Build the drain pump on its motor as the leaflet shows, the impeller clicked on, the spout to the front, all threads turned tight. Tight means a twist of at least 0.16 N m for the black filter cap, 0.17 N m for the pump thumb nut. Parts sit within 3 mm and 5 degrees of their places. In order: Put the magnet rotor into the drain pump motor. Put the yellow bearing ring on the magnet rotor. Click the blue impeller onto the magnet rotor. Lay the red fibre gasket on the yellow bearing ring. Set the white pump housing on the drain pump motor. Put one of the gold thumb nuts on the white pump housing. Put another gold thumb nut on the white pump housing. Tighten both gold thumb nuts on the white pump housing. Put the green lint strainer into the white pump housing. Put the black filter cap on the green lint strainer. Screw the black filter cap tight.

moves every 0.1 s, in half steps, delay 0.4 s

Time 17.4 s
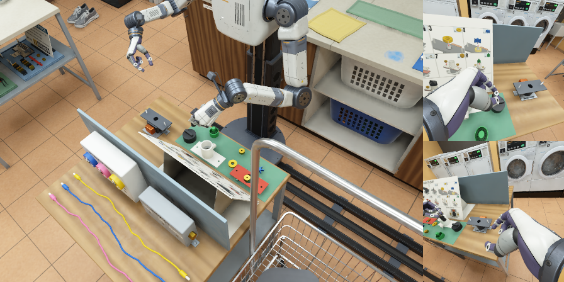C552 R409740544556567451434500424021t515522624i515572625m506543575r490540567l479539560e437734655 L461750473447574541560499580003t515466624i516442625m507455562r490457556l478458551e569756499

L400520543500516500500e439448436
L428530531500510500500e457458453
L459534518e480476475
L485530506
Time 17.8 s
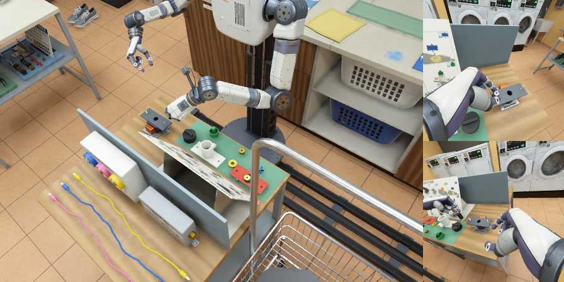C552 R409740544556567451434500424021t515522624i515572625m506543575r490540567l479539560e437734655 L436750485454574548572499570003t515466624i516442625m507455562r490457556l478458551e549752493

L498516500502500502500
hold
hold
hold
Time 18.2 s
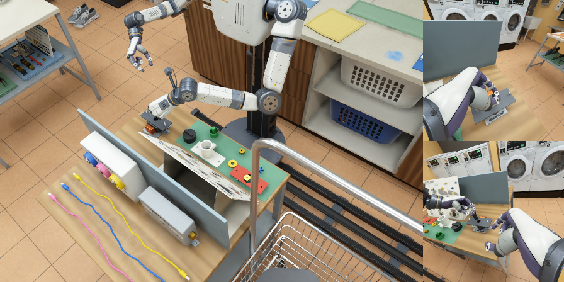C552 R409740544556567451434500424021t515522624i515572625m506543575r490540567l479539560e437734655 L420756493458575552577499563003t515466624i516442625m507455562r490457556l478458551e539744483

L498508500500500498500
L498516500
L498520500500500498500
L500522498
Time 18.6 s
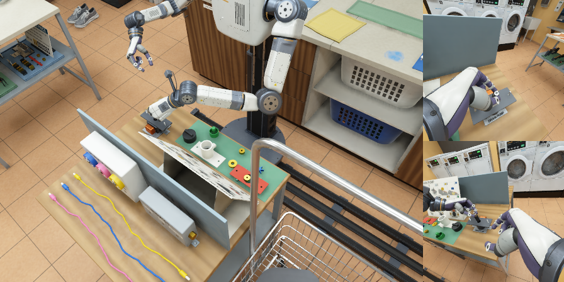C552 R409740544556567451434500424021t515522624i515572625m506543575r490540567l479539560e437734655 L419758493458574552577500563003t515466624i516442625m507455562r490457556l478458551e540744483

L500528500
L502534500
L502538500
L500536500
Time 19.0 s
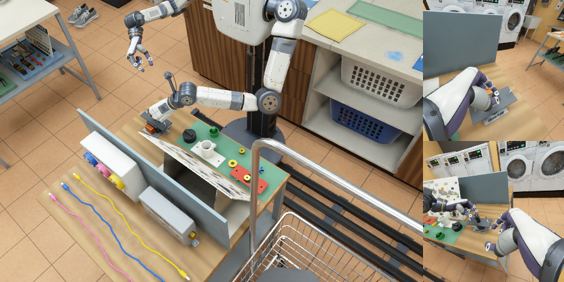C552 R409740544556567451434500424021t515522624i515572625m506543575r490540567l479539560e437734655 L419760493458574552577499563003t515466624i516442625m507455562r490457556l478458551e539744484

L500522500
hold
hold
hold
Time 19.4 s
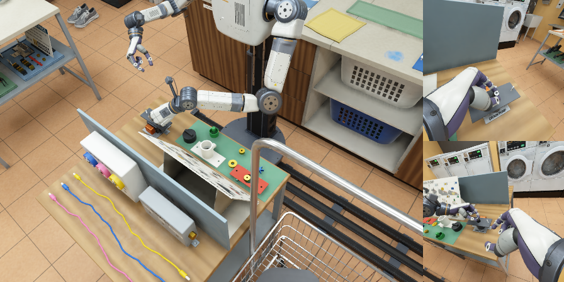C552 R409740544556567451434500424021t515522624i515572625m506543575r490540567l479539560e437734655 L419767492459574552577498563003t515466624i516442625m507455562r490457556l478458551e540746486

Lt501494498i501506498
Lt500501500i500501500
Lt500502500i500498500
Lt500504500i499496500
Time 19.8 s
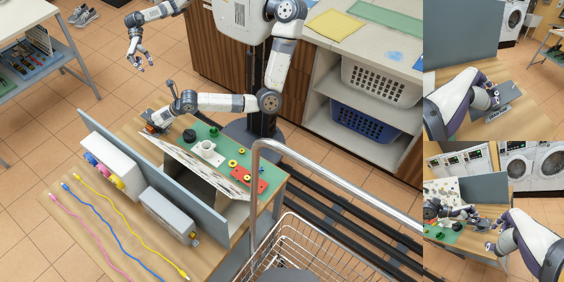C552 R409740544556567451434500424021t515522624i515572625m506543575r490540567l479539560e437734655 L419770492458574552577499563003t516466624i516442625m507455562r490457556l478458551e541746486

Lt500510500i499488500m500500502r500501502l500501501
Lt500519500i500480500m500503504r500503503l500501504
Lt500514500i500480499m500500505r500501505l500501503
Lt500508500i500484499m500500506r500501503l501501505
Li500495499m500500506r500499505l501501504
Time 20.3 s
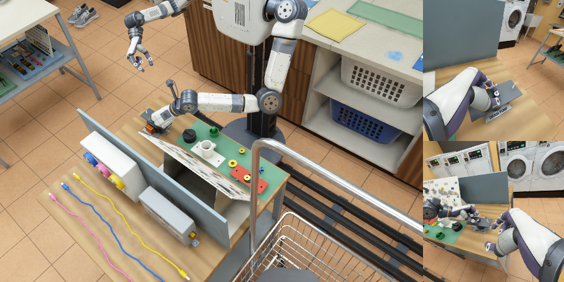C552 R409740544556567451434500424021t515522624i515572625m506543575r490540567l479539560e437734655 L419770492458574552577499563007t515469624i515439625m507455563r490457556l478458551e541746486

Li500502500m499500506r500501505l501501504
L500484502i500505501r500501505
L500458500
L518444489500498500500m500500501l500500501
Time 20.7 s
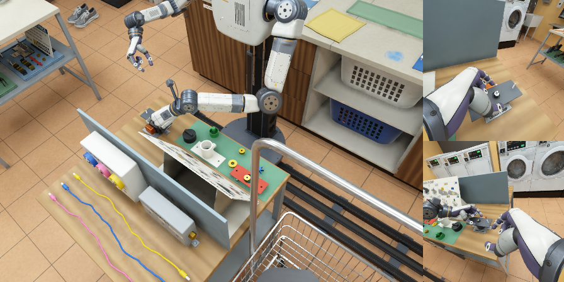C552 R409740544556567451434500424021t515522624i515572625m506543575r490540567l479539560e437734655 L419770492458574552577499563033t515485624i515418625m507456569r490459561l478460556e541746486

L548450467498496498500
L579470448496494497500
L597492436495492495500e590492466
L606506432495490495500e602490469
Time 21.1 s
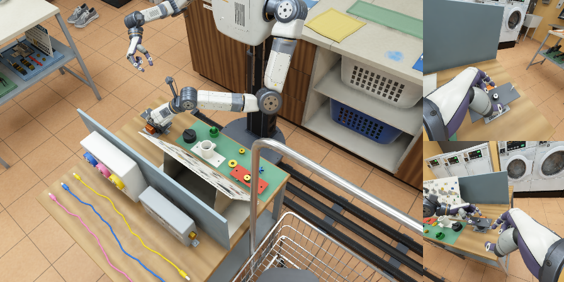C552 R409740544556567451434500424021t515522624i515572625m506543575r490540567l479539560e437734655 L419765492458574552577499563031t515485624i515422625m506456574r490460566l479461559e540746486

L606510432495490495500
L606512432495490495500
L604510431495492495500
L606508432495492495500
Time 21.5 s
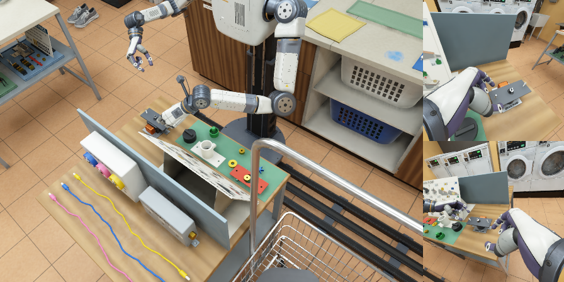C552 R409740544556567451434500424021t515522624i515572625m506543575r490540567l479539560e437734655 L433760483458576549574499567031t515485624i515422626m506456574r490460566l478461560e552745480

L606506430495492493500
L606504432495490493500
L604500431495490495500
L606502432495490495500
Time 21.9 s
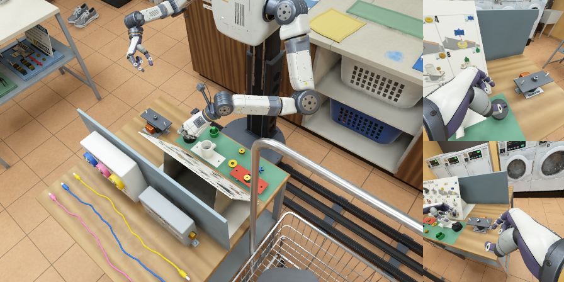C552 R409740544556567451434500425021t515522624i515572625m506543575r490540567l479539560e437734655 L455762469457580542569499572031t515485624i515422626m506456574r490460566l478461560e574741476

L604502431495490493500e586428493
L604510433497492493500
L597524434497492495500
L582534444497492495500
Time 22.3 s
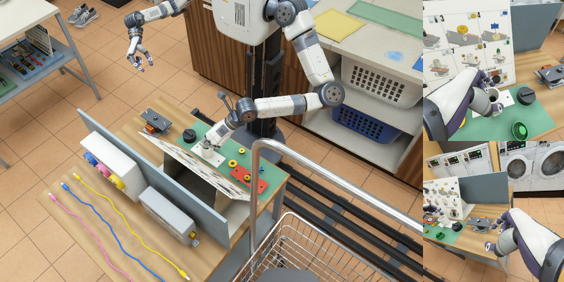C552 R409740544556567451434500425021t515522624i515572625m506543575r490540567l479539560e437734655 L479763452457583536564500577031t515485624i515422626m506456574r490460566l478461560e594732474

L559536461497494495500
L536528477
hold
L502504498
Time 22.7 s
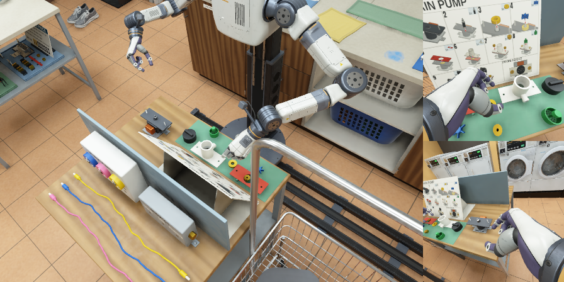C552 R409740544556567451434500425021t515522624i515572625m506543575r490540567l479539560e437734655 L500766439459586531559499581031t515485624i515422626m506456574r490460566l478461560e610717473

hold
L500500500
L500502500
L493518503
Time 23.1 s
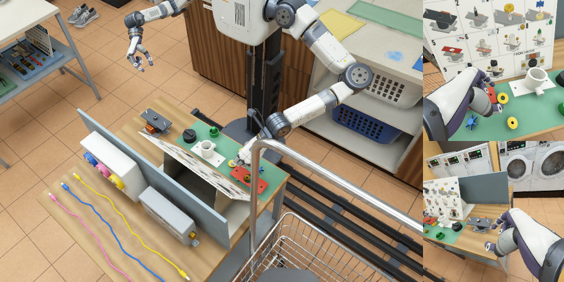C552 R409740544556567451434500425021t515522624i515572625m506543575r490540567l479539560e437734655 L507771434459587529557500582031t515485624i515422626m506456574r490460566l478461560e614713474

L487536506
L485542508
L487540508498498502500
L491532509
L493526507500500500500
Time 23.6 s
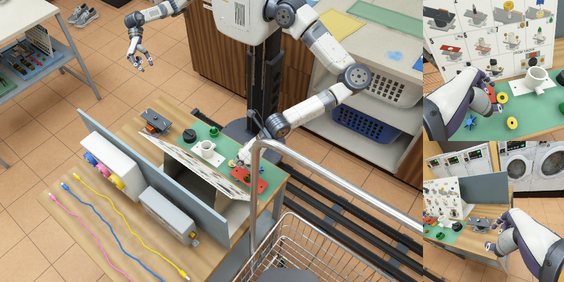C552 R409740544556567451434500424021t515522624i515572625m506543575r490540567l479539560e437734655 L506773435459587529557499582031t515485624i515422626m506456574r490460566l478461560e614715475

L493520505
L493518503
L496512501
hold
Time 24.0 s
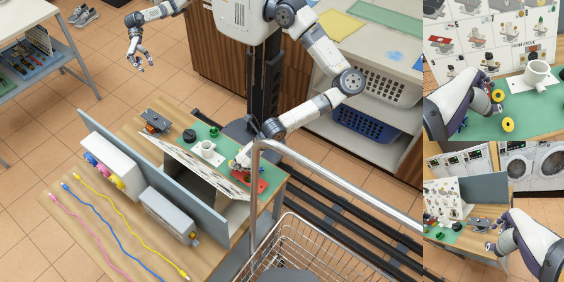C552 R409740544556567451434500424021t515522624i515572625m506543575r490540567l479539560e437734655 L503780436459587528557500583031t515485624i515422626m506456574r490460566l478461560e611721477

Lt499499500
Lt499498500
hold
Lt499495500i500505500
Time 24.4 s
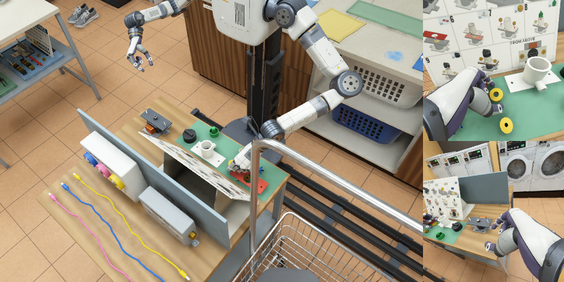C552 R409740544556567451434500424021t515522624i515572625m506543575r490540567l479539560e437734655 L502783437459587528557500582031t516485624i515422626m506456574r490460566l478461560e609723477

hold
Li500505500
Lt500495500i500505500
Lt500495500i500505500
L498504500t500494500i500506500
Lt499494500i499506500
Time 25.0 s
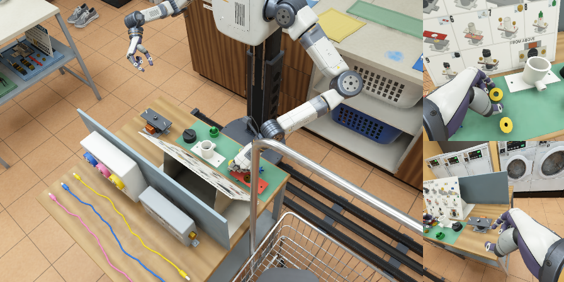C552 R409740544556567451434500424021t515522624i515572625m506543575r490540567l479539560e437734655 L502783437459587528557500582029t515484625i515426626m506456574r490460566l478461560e609723477

Lt499494500i499506500
Lt499493500i500506500
Lt499496499i500504499
Lt500492498i501508498m500500499r500500498l501500499
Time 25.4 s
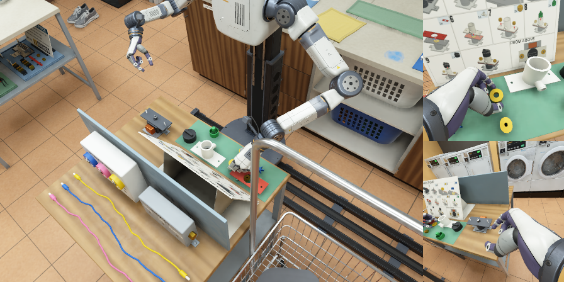C552 R409740544556567451434500424021t515522624i515572625m506543575r490540567l479539560e437734655 L502783437459587529557500582024t516483625i516431626m506456574r490460566l478461560e609723477

Lt500489498i502511497m500500497r500500497l501500497
hold
Lt500489498m500500497r500500497l501500497
L499488504m500500497r500500497l501500497
L495462505
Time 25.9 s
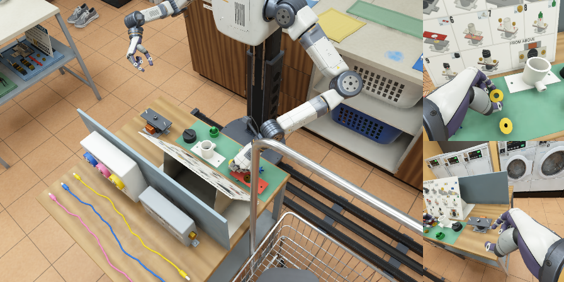C552 R409740544556567451434500424021t515522624i515572625m506543575r490540567l479539560e437734655 L502783437459587528557500582021t516480625i515433626m506456574r490460566l479461560e609724477

L482430511500502500500t500491499i500509498m500500497r500500497l500500498
L462408524500506500500t501494499i500507498m500500497l500499498
L437414541500510500500i500506498r500499499l500499499
L414438555500514500500m500500499r499498500l500499500
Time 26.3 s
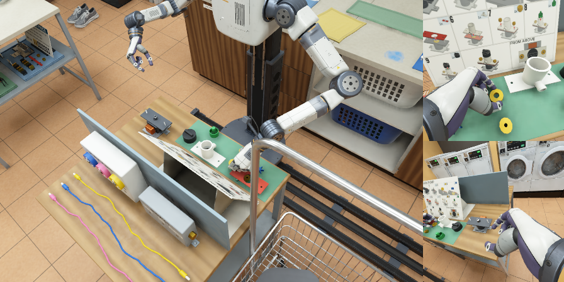C552 R409740544556567451434500424021t515522624i515572625m506543575r490540567l479539560e437734655 L502782437459587528557500582019t515479625i516434626m506456570r490460562l479461556e609723477

L399468565500516500500t501492499i501507499
L392486568500518500500t501493499i501506499
L390496572500518500500t501494499m500500501
L391498572500518500500l500500501
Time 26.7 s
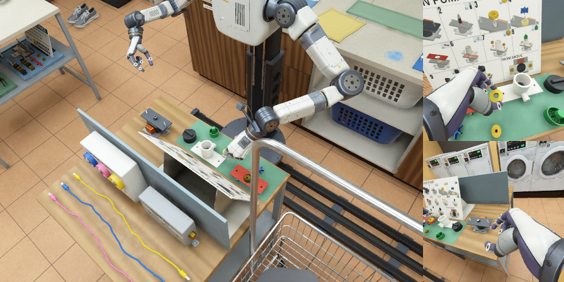C552 R410740544556567451434500424021t515522624i515572625m506543575r490540567l479539560e437734655 L495766442460587530560500580020t515480625i515434626m506456567r490460559l479460553e607722474

L391498572500516502500
L392496570500516502500
L392494570500516500500
L390490570500516500500
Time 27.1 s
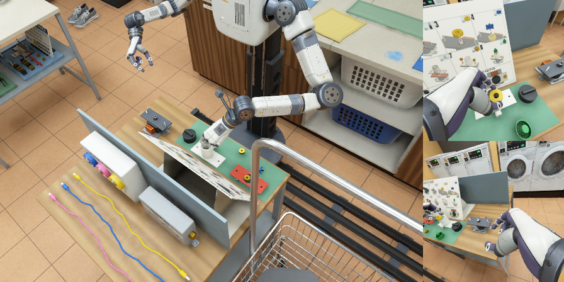C552 R409740544556567451434500424021t515522624i515572625m506543575r490540567l479539560e437734655 L474762456464587534569500572020t516480625i515434626m506456567r490459560l479459554e589732472

L392490570500518500500e389502509
L391490572500518500500e389494511
L396490567500516500500
L408490560500514502500t501492499i501508498
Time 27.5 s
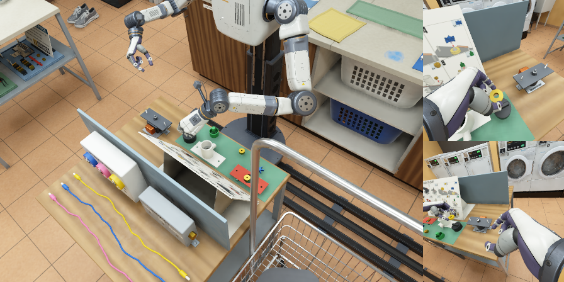C552 R409740544556567451434500424021t515522624i515572625m506543575r490540567l479539560e437734655 L451761471468587538577500564020t516480625i515434626m506456567r490458560l478459555e567740473

L428496547500510502500l501500499
L457514530500506500500t501491499i501509498m500500499r500500498
L482520513t501490498i501510497m500499498r500499498l500500498
L495514503t501492499i501507498
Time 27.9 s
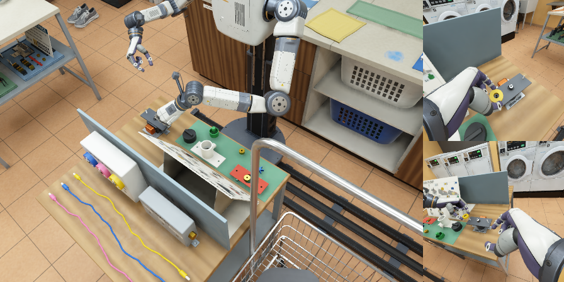C552 R409740544556567451434500424021t515522624i515572625m506543575r490540567l479539560e437734655 L429759485474587542584500554020t516480625i515434626m506456567r490458560l478459555e544739476

Lt500494499i500506499m500500499
L500500500i501505499m500501501r500501501l501500501
Lm500501502r500501502
Ll501500502
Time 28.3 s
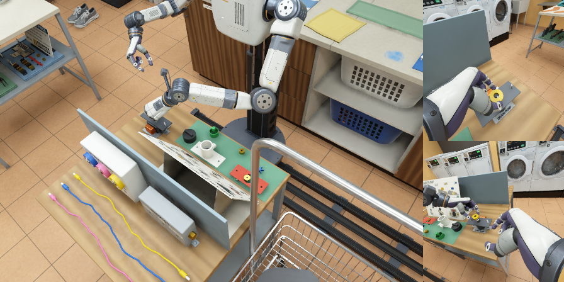C552 R409740544556567451434500424021t515522624i515572625m506543575r490540567l479539560e437734655 L419761493476587543587500549020t516480625i515434626m506456566r490458559l478459553e533738479

L496508499
L494516499500500498500
L496520501
L498518500
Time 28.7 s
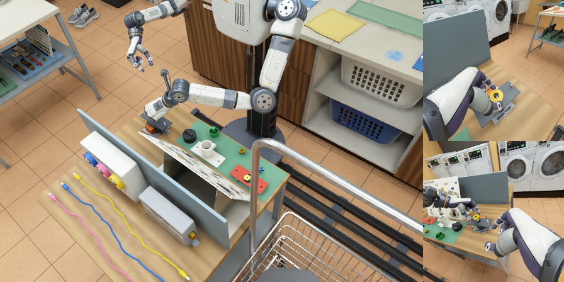C552 R409740544556567451434500424021t515522624i515572625m506543575r490540567l479539560e437734655 L419761493476587543587500549020t516480625i515434626m506456566r490459559l478459553e533738480

L500512500
hold
hold
L500504500502500500500
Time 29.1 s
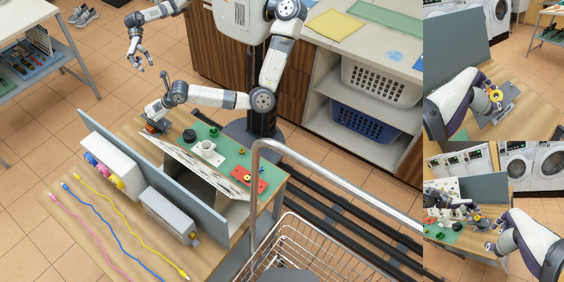C552 R409740544556567451434500425021t515522624i515572625m506543575r490540567l479539560e437734655 L418764493476587544587499549020t516480625i515434626m506456567r490459560l479459555e532739480

L500512500
L500518498
L500520498500500498500
L500514500
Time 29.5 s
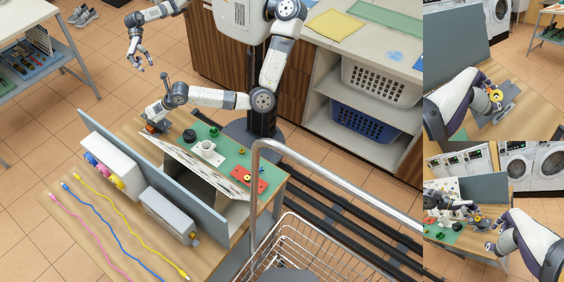C552 R409740544556567451434500424021t515522624i515572625m506543575r490540567l479539560e437734655 L418765493476587544587499549020t516480625i515434626m506456567r490459560l479459555e533739481

hold
hold
hold
Lt501497500i500503500
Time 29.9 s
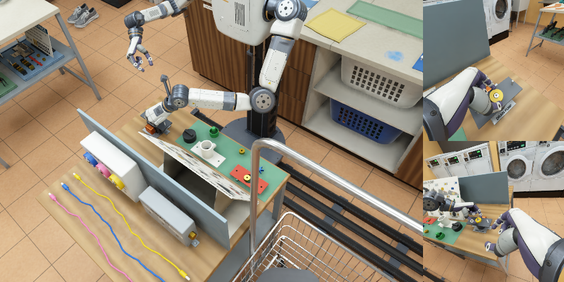C552 R409740544556567451434500424021t515522624i515572625m506543575r490540567l479539560e437734655 L418769492477587545587498549020t515480625i515434626m506456567r490459560l479459555e533740482

Lt499500500i500501500
Lt500502500i500498500
Lt500504500i500496500
Lt500507500i500490500m500500502r500500501l500500501
Lt500504500r500501503l500500502
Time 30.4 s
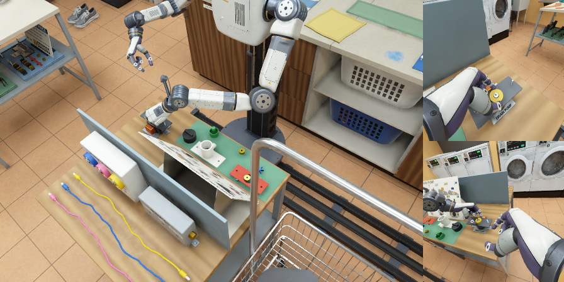C552 R409740544556567451434500424021t515522624i515572625m506543575r490540567l479539560e437734655 L418769493477587544587498549020t516480625i515433626m506456567r490459560l479459555e533740482

Lt500499499i500495499m500500505r500501504
Lm500500505r500501503l500500502
L500486500t500497500r500500502l500500502
L502460500m500500502r500500502
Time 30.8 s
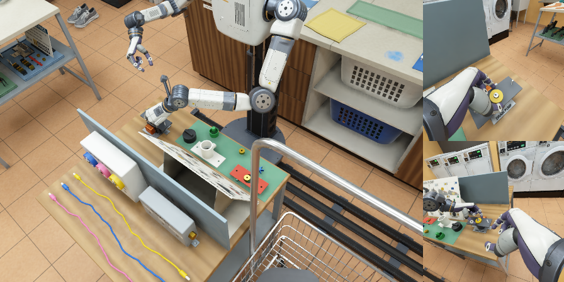C552 R409740544556567451434500424021t515522624i515572625m506543575r490540567l479539560e437734655 L418769493477587545587498549026t515484625i515429626m506456568r490459560l479459555e533740482

L520444489500492500500m500500501
L553448474500480500500l501501501
L583468460500466500500
L599490453500456500500
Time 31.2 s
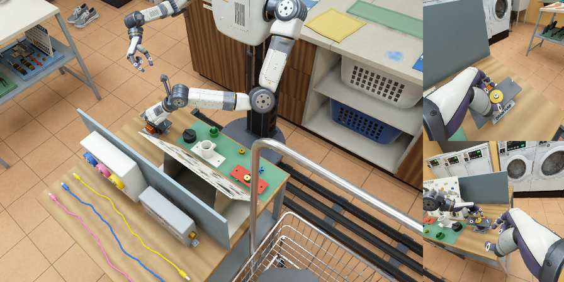C552 R409740544556567451434500424021t515522624i515572625m506543575r490540567l479539560e437734655 L418767493477587545587498549028t515483624i515424625m506456573r490460564l478460558e533740482

L605506450500448500500l500501501e598530507
L609512448500446500500
L614512445500446500500
L616512445500448500500
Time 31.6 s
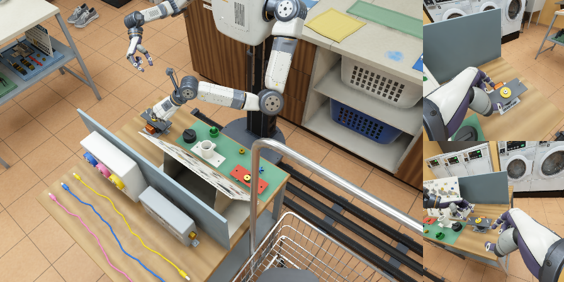C552 R409740544556567451434500424021t515522624i515572625m506543575r490540567l479539560e437734655 L427759488471587541580498560028t515482625i515424625m506456574r490460566l479460559e541741479

L616512445500446500500
L614512445500446498500e585506526
L614510443500446498500
L614508445498448498500
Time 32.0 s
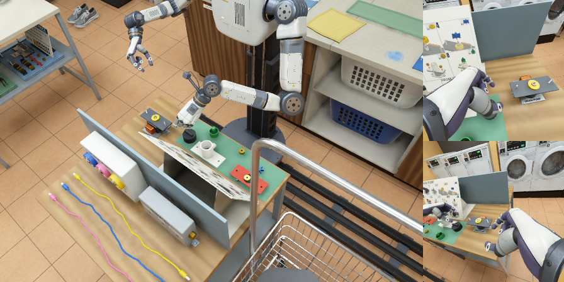C552 R409740544556567451434500425021t515522624i515572625m506543575r490540567l479539560e437734655 L452760475456586526549499587028t515482625i515424625m506456574r490460566l478461560e561747481

L614508447498448498500
L614506447500446500500e563494526
L612504445500446500500e557490521
L612502443498446498500e551490522
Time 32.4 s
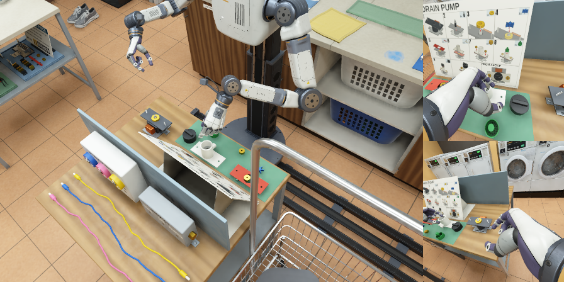C552 R409740544556567451434500424021t515522624i515572625m506543575r490540567l479539560e437734655 L475762463450586508513498599028t515482625i515424625m506456574r490460566l478461560e579748487

L612504443498446498500e543490525
L612506445500444498500e537492524
L607516448500446498500e531494523
L601528449500450498500e529498525
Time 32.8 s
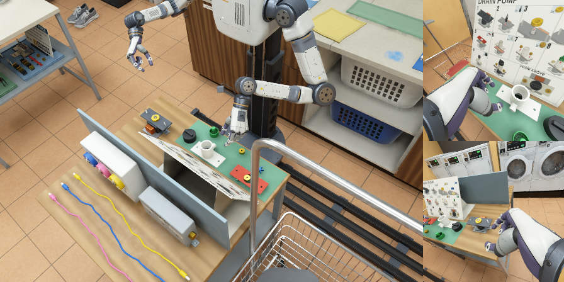C552 R409740544556567451434500425021t515522624i515572625m506543575r490540567l479539560e437734655 L498762451450586489476499597028t515482625i515424625m506456574r490460566l478461560e593747492

L586538457500460498500e522500526
L562540469500470498500e515500521
L537530482500482500500e508500513
hold
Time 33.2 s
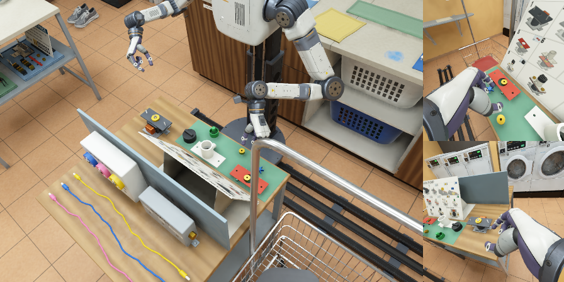C552 R409740544556567451434500425021t515522624i515572625m506543575r490540567l479539560e437734655 L521764439459586471442499581028t515482625i515424625m506456574r490460566l478461560e601745497

hold
hold
hold
L495520493498500498500t500499500
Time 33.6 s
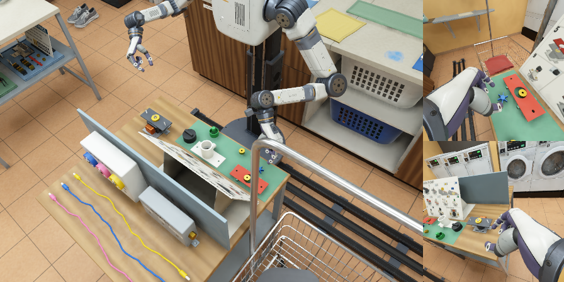C552 R409740544556567451434500424021t515522624i515572625m506543575r490540567l479539560e437734655 L532770433465586464428499569028t515482625i515424625m506456574r490460566l478461560e605745501

L488538486t500495499i500504500m500500499r500500499l501500499
L486546484t500498500i500502500m500500501r500500501l501500500
L486544486t500496500i500504500m500500499r500500499l500500499
L488538488t500501500i500499500m500500501r500500501l500500501
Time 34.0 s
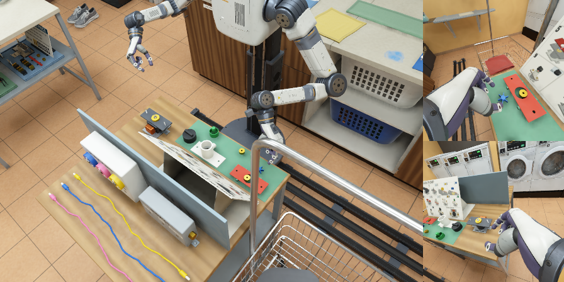C552 R409740544556567451434500424021t515522624i515572625m506543575r490540567l479539560e437734655 L532771433465586464428499569028t515482625i515424625m506456574r490460566l478461560e605745502

L491532491
L495518495i500499500
L498506498
hold
